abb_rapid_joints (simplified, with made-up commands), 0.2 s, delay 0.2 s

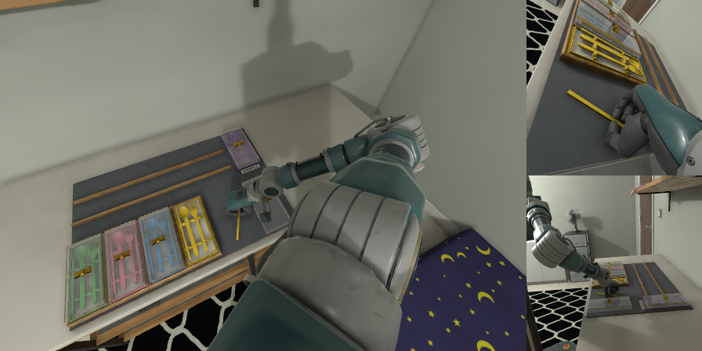R joints -19 71 -27 108 57 -15 -8, 349 -282 3, 5 4 -100, 82 57 6, 0, tips 18 35 105, 19 54 107, 6 43 75, -10 41 66, -21 39 60. Torso joints 799. Base. Head -56 55. Camera 91 -64 715, 32 -47 -82, -83 -56 0
MoveAbsJ [-19.0,70.5,-27.3,108.4,57.2,-15.4,-7.7], v10, fine, tool0;
g_MoveTo 0.0;
Set_thumb [17.6,35.2,105.4];
Set_index [19.0,53.8,107.4];
Set_middle [6.4,43.5,74.6];
Set_ring [-9.8,40.5,66.4];
Set_little [-20.9,39.0,59.6];
Set_torso [799.2];
Set_base [0.0,0.0,0.0];
Set_head [-55.7,55.0];

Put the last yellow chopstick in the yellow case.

MoveAbsJ [-20.3,71.4,-25.9,109.7,56.5,-15.9,-6.1], v30, fine, tool0;
g_MoveTo 0.4;
Set_thumb [17.6,38.2,104.2];
Set_index [19.1,51.2,105.9];
Set_middle [6.5,43.6,69.4];
Set_ring [-9.8,40.5,61.5];
Set_little [-20.1,39.0,55.4];
Set_base [0.1,0.0,0.0];
Set_head [-55.6,55.0];
